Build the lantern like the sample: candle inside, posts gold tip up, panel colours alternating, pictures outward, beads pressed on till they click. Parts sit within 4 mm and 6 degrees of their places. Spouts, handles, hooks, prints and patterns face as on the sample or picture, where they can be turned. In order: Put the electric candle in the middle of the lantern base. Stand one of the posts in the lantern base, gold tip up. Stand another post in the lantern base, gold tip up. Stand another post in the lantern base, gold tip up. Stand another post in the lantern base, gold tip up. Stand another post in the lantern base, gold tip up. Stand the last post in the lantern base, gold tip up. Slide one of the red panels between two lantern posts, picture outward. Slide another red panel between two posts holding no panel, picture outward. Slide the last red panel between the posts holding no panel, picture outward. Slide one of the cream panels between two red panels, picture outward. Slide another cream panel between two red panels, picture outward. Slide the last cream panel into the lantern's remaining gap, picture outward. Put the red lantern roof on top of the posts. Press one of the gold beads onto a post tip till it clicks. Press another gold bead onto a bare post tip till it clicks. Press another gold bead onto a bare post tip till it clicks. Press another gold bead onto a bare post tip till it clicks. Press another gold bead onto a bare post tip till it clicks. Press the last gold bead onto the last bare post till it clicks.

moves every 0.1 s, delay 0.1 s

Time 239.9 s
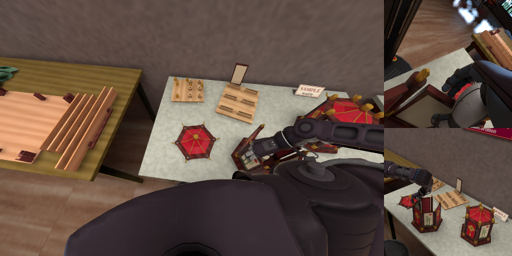C562 R569626285500600500402500481034t513516604i520563605m505563605r492534555l482532549e620537254

R499491500
R498485500
R498477500
R499471500
R499469500
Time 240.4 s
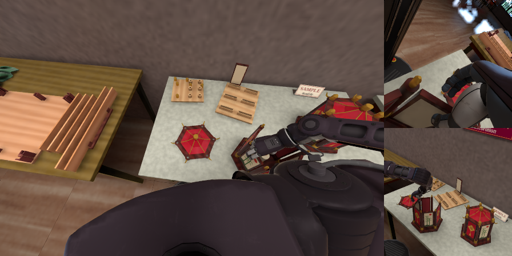C562 R569620285500600500402500481034t513516604i520563605m505563605r492534556l482532550e619534251

R499471500
R499478500
R499485500
R499491501
R499494501
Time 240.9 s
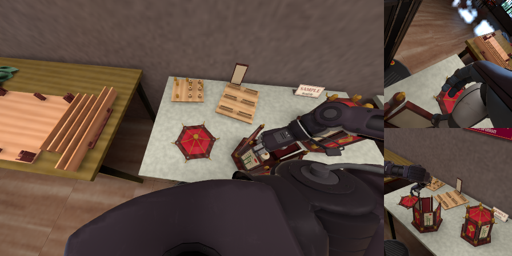C562 R569608285500600500402500481034t513516604i520563605m505563605r492534556l482532550e618528245

hold
hold
hold
B503496506
B510487520
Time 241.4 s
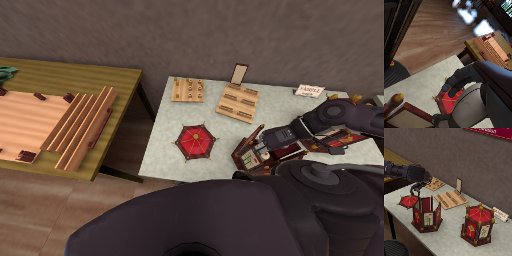C562 R569606285500600500402500481034t513516604i520563605m505563605r492534556l482532550e618527244

B519476537
R501502505 B528466552
B532462559
B532462559
B527467551
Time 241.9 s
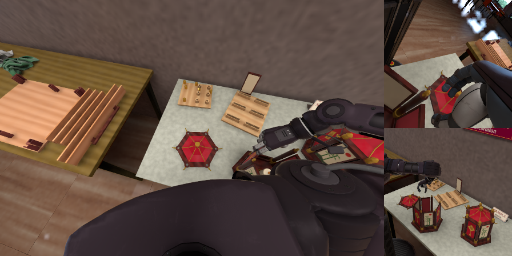C562 R569607286500600500402499481034t513516604i520563605m505563605r492534556l482532550e618528245

B519476538
B509488519
hold
hold
hold
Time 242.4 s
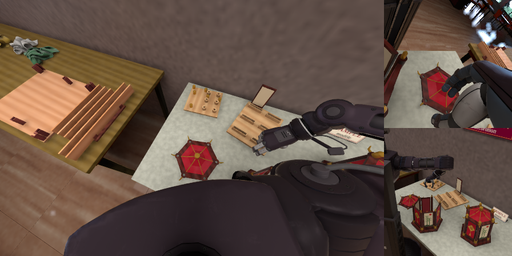C562 R568606284500600499402500481034t513516604i520563605m505563605r492534556l482532550e618527243

hold
hold
hold
hold
hold
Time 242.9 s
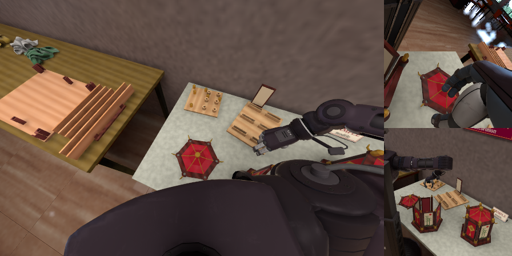C562 R569606285500600499402500481034t513516604i520563605m505563605r492534556l482532550e618527244

R501500506500504500500
R505501514500509500500
R510501525500517500500
R513502533500523500500
R516502541500529500500
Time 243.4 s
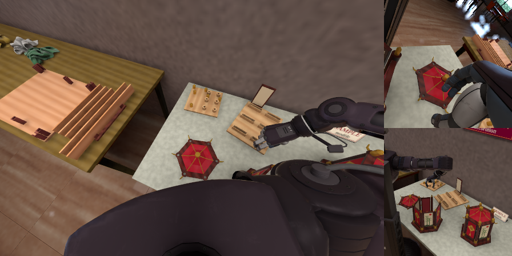C562 R571607290499600499400499494034t513516604i520563605m505563605r492534556l482532550e618528245

R518502546500532499500
R519502548500533499500
R519503548501533499500
R519503548501534499500
R519503548501534500500
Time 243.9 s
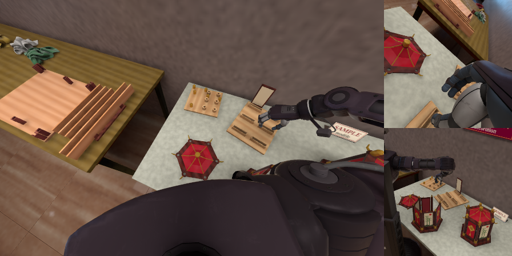C562 R581608313500600499411500546034t513516604i520563605m505563605r492534556l482532550e619531250

R519502548501534500500
R519502548500534499500
R519502548500534499500
R519503549501534499500
R519503548501534499500
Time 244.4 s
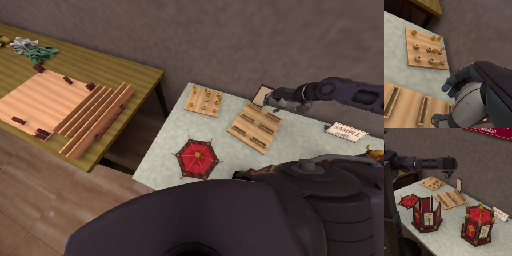C562 R592609337500600499453501588034t513516604i520563605m505563605r492534556l482532550e619535261

R519503548501534499500
R520503549501534499500
R519503548501534499500
R518504546501533499500
R517505542501530499500
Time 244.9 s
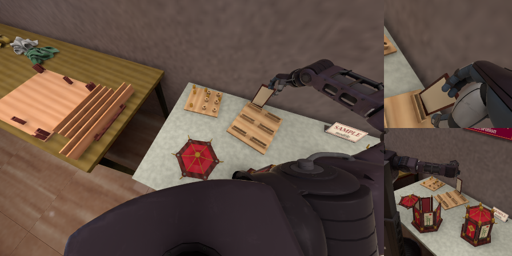C562 R602611362499600500510501599034t513516604i520563605m505563605r492534556l482532550e615555274

R513506534500525499500
R509507525500519498500
R506507515500513498500
R503507509500509499500
R501505504500506499500
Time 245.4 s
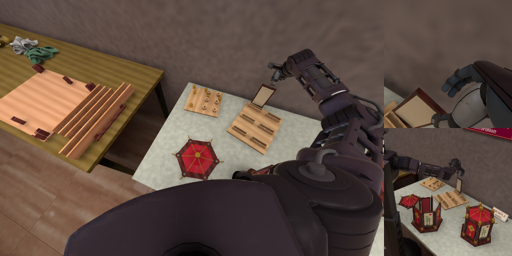C562 R609615377499600500548501588034t513516604i520563605m505563605r492534556l482532550e604568289

R500503501
R500501499501501499500
R499500499
hold
hold
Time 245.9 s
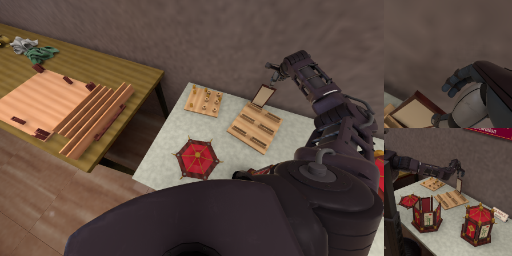C562 R610616379500600500553500585034t513516604i520563605m505563605r492534556l482532550e602570290

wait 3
R499499498
hold
hold
R500499499
hold
R499500499t500505500i500496500m500496500
R499505499
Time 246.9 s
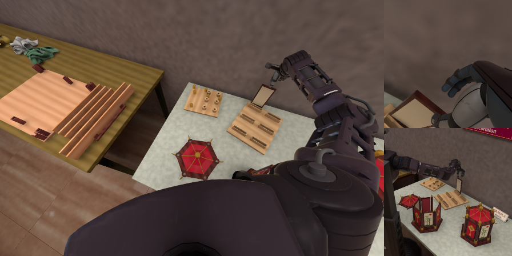C562 R610616378500600500553500585034t513516604i520563605m505563605r492534556l482532550e603570290

R499512499i500496500m500496500
R499518499t500504500i500496500m500496500
R498521499i500496500m500496500
R498518499t500504500i500496500m500496500
R499513499500500500500t500504500i500496500m500496500
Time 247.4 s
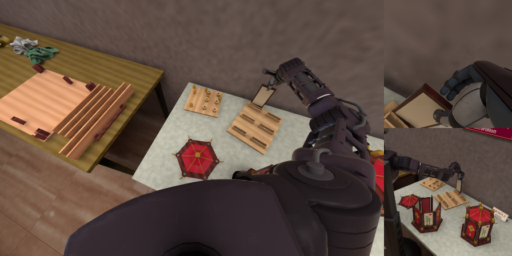C562 R610624378500600500553500585020t513523604i520556605m505556605r492534556l482532550e601572290

R499508499t500504500i500496500m500496500
R499505499t500504500i500496500m500495500
Rt500504500i500496500m500495500
Rt500504500i500496500m500495500
Rt500504500i500496500m500495500
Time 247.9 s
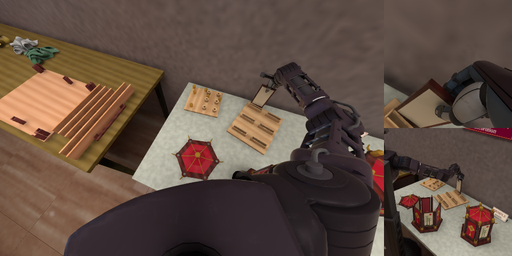C562 R610628378500600500553500585008t513528604i520550605m505549605r492534556l482532550e600574291

Rt500499500i500495500m500501500
Rt500504499i500499500m500498499
Rt501510497i499498499m500496498r500500498l501501499
Rt501516495i499496498m499494497l501500498
Ri499494497m499494497r500500497l501500498
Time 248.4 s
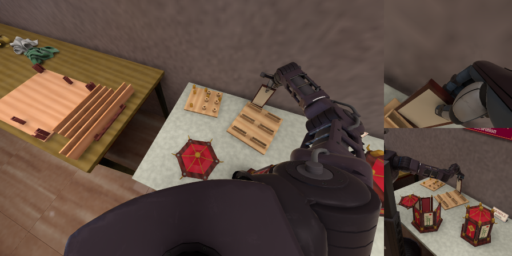C562 R610628378500600500553500585006t513529605i520548606m506548605r492534555l482533550e600574291

Ri499493497m499493497l500500498
Rr499500498l500500498
Rr499500498l500500498
Rm500493497r500500498
Rr500500498l500501498
R499496500t501512496i499494498m500494497r500500498
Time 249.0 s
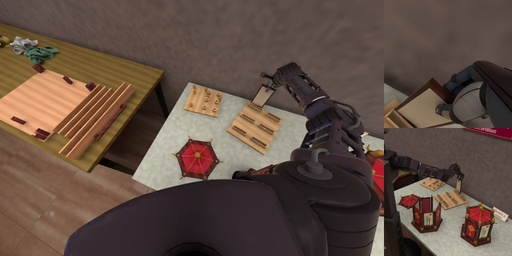C562 R610628378500600500553500585005t513530605i520548605m505547605r492534551l482533546e600574291

R499492499t501510497i499495499m500495498r500500498l500501498
R499486499t500509497r500501498
R499482499i499496498
R499480499t500508497i499496498m499496498r500501499l500501499
R499480499r500501500
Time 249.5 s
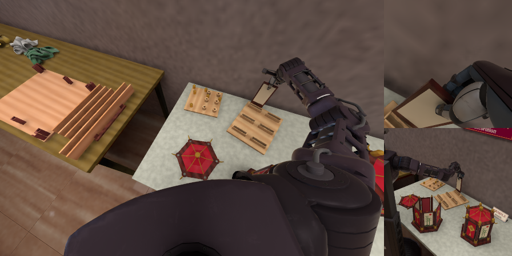C562 R610622378500600500553500585005t513530605i520548605m506547605r492535548l482534544e601572290

R500483499t500508498
R499487499t500507498i500497499l500500501
R499491499
R499494499r500500501
hold
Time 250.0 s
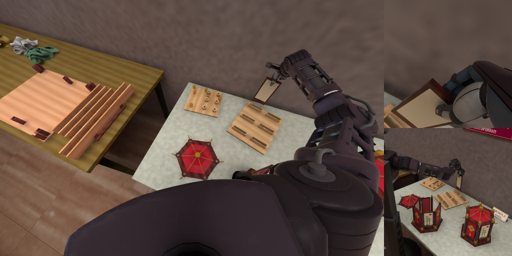C562 R610615378500600500553500585006t513529605i520548605m505547605r492535548l481535544e603570290

R499498500
hold
R499499499
hold
B499501499
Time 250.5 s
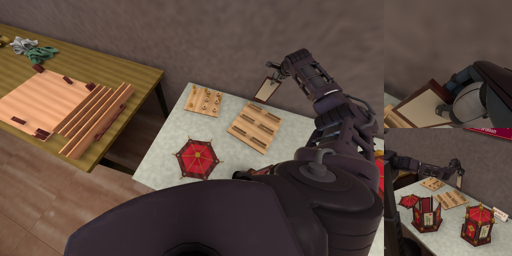C562 R610615378500600500553500585006t513529605i520548605m505547605r492535549l481535544e603569290

B493504495
B483509487
B471516478
B460522470
B453526464
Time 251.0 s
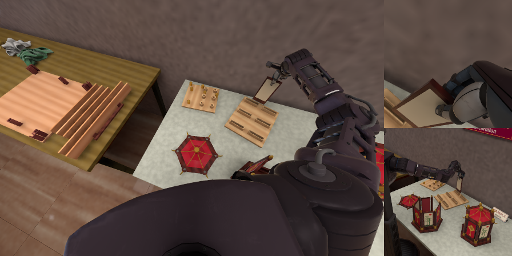C563 R610615377500600500553500585006t513529605i520548605m505547605r492535549l481535544e602569291

B448529460
B447530459
B450529461
B454526464
B462521471
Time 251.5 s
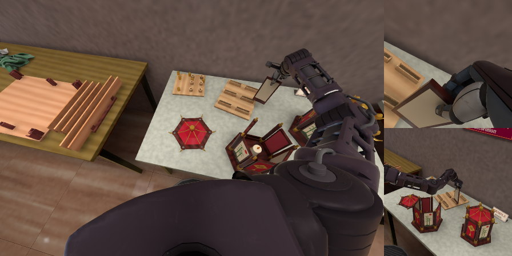C562 R610615379500600500553500585006t513529605i520548605m505547605r492535549l481535544e602570295

B472515479
B484509487
hold
hold
hold
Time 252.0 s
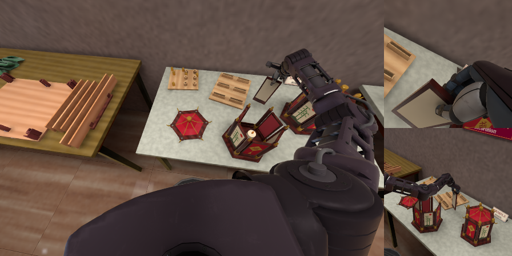C562 R610615379500600500553500585006t513529605i520548605m505547605r492535549l481535544e603570291

hold
R499497497500500500500
hold
hold
hold
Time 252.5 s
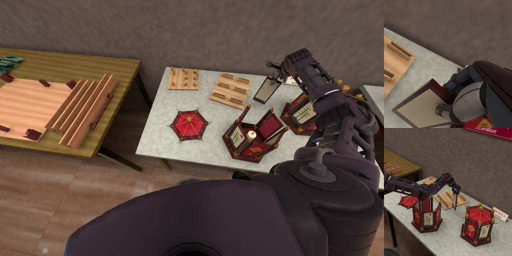C562 R610615378500600500553500585006t513529605i520548605m505547605r492535549l481535544e603569291

hold
hold
R499492499500499500500
R499485499500498500500
R498474498500497500500
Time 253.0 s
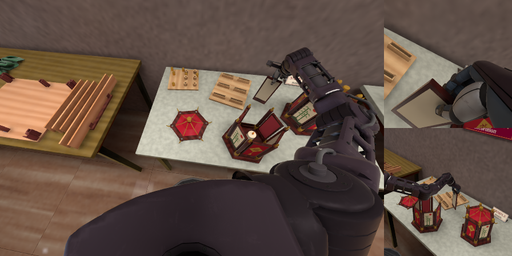C562 R610613378500600500552500585006t513529605i520548605m505547605r492535549l481535544e603569290

R497465496500495500500
R495455493500494500500
R493450489500493500500
R490448483500492500500
R486452477500492500500e514478485
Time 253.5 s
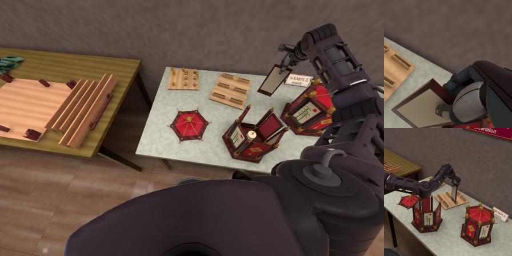C562 R608593375500600500543500590006t513529605i520548605m505547605r492535549l481535544e606562288

R482457470500492500500e516476480
R478465464500493500500e516477476
R475474459499493500500e516477471
R473480456499492501500
R474487458499493501500
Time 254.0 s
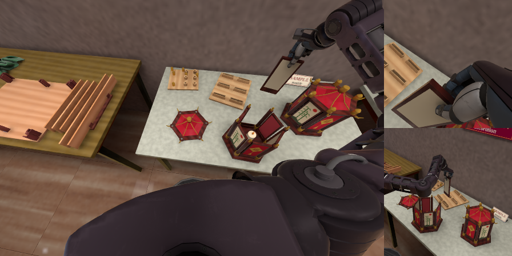C562 R598575359501600500531500595006t513529605i520548605m505547605r492535549l481535544e614551277

R476491462500494501500
R480495469499495501500
R484498477499496501500
R489502485
R493504490500498500500
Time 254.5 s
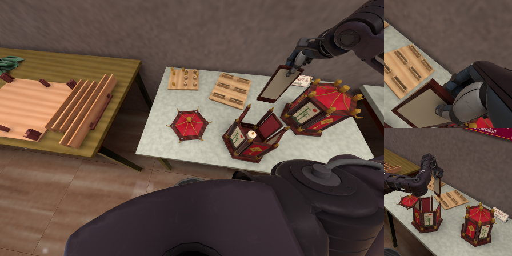C562 R588572343500600500522500598006t513529605i520548605m505547605r492535549l481535544e618539264

R496504495
R497503498
hold
hold
R499500500
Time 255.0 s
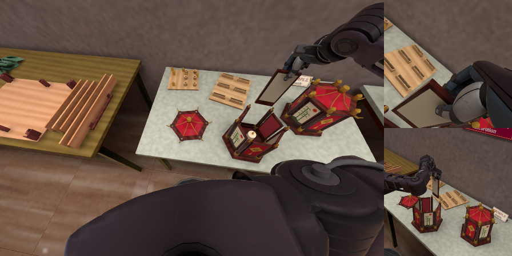C562 R587573341500600500521500598006t513529605i520548605m505547605r492535549l481535544e619537261

hold
hold
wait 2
R498500501
hold
hold
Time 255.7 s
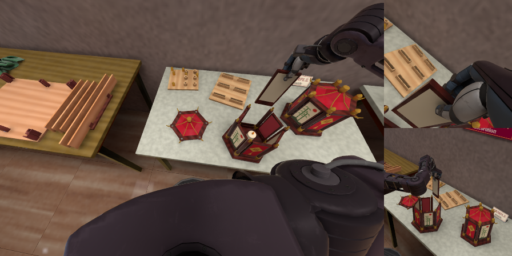C562 R587574341500600500521500598006t513529605i520548605m505547605r492535549l481535544e619537261

R499499500
hold
hold
R499505501499499500500
R499513501499498499500
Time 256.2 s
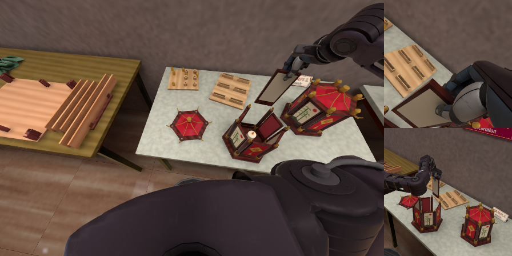C562 R587574341500600500521500598006t513529605i520548605m505547605r492535549l481535544e619537261

R499523501499497499500
R499531501499497499500
R499539501
R499544500
R499546500
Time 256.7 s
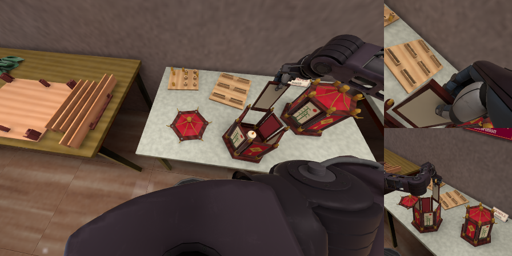C562 R587589342501600498517502599006t513529605i520548605m505547605r492535549l481535544e619538262

R498547500
R498544500
R498539499
R499531499
R499524499
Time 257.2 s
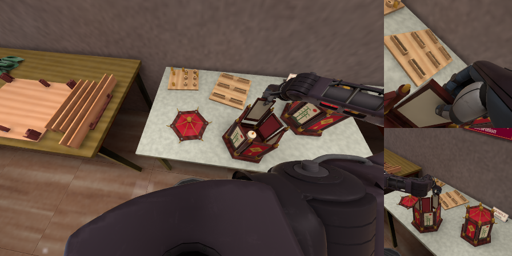C562 R587611342501600498517502599006t513529605i520548605m505547605r492535549l481535544e618544266

R499517500
R499511500
R499507500500500499500
R499504500
hold
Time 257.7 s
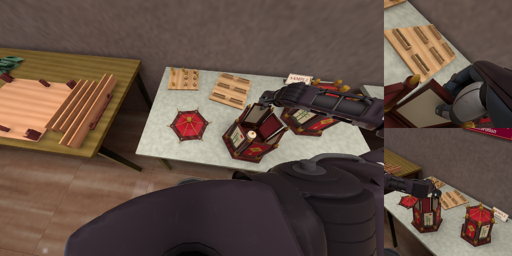C562 R587618342502600498517501599006t513529605i520548605m505547605r492535549l481535544e618547268

hold
hold
R499500499
R499501499501500500500
R499503500
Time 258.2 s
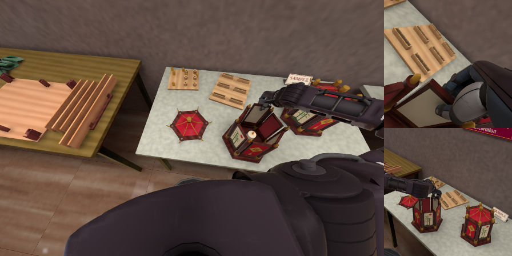C562 R587619342502600498517501599006t513529605i520548605m505547605r492535549l481535544e618548268

R499504500
R498505500
R499505500
R499505500
R499504499
